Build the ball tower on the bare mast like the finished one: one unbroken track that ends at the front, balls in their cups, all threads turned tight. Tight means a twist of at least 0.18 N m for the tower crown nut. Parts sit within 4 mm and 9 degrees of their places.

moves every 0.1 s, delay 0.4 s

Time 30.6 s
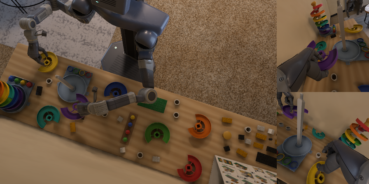C578 R347835374523596485474491404028t515517624i515576626m506544574r490540566l479539560e356827473 L418834300494598520599504512020t515478624i514429626m506455563r490458556l478459551e510820313

L490485512500512500500
L496493505
R502499500 L501498501
hold
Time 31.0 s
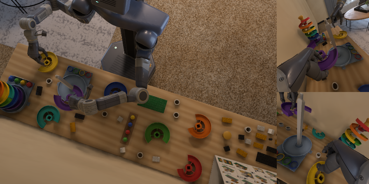C578 R347835374523596485474491404028t515517624i515576626m506544574r490540566l479539560e356827473 L409823308501598521598504480020t515478624i514429626m506455563r490458556l478459551e497812312

hold
hold
Le501496499
R501495501e499495500 L501496500e500492500
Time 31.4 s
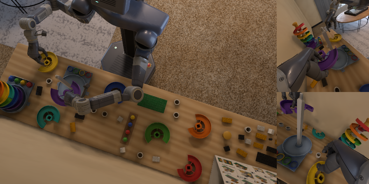C578 R347835374523596485474491404028t515517624i515576626m506544574r490540566l479539560e356827473 L406819312503598521595503469020t515478624i514429626m506455563r490458556l478459551e491809313

R502488501e499488500 L502489500e499488500
R501482500e499482499 L502482501e498483500
R501477500e498478498 L502476501e497478500
R501475501e498478498 L501475501e497477500
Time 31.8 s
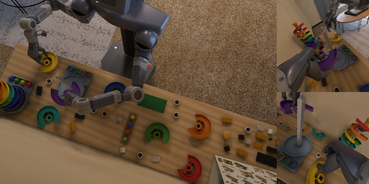C578 R347835374523596485474491404028t515517624i515576626m506544574r490540566l479539560e356827473 L406820312503598521595503470020t515478624i514429626m506455563r490458556l478459551e492808313

R502476501e498479498 L501476501e497477500
R502480500e499481498 L501480501t501480495i504521494r500499500l500499500e498480500
R501482500e500482499 L502482500e499481500
R501480500e500480499 L502480500e499480500
